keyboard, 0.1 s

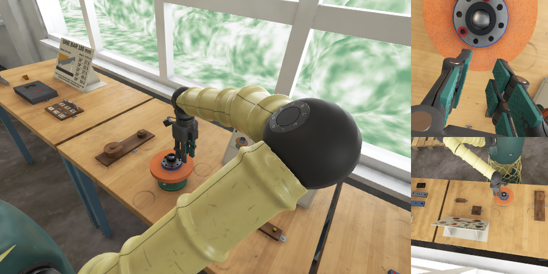R -46 578 634, 0 100 1, 64 0 77, 30. Base. Camera 760, 3 61 79, 100 -5 0

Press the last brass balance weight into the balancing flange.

> d20 f3 s11 e1
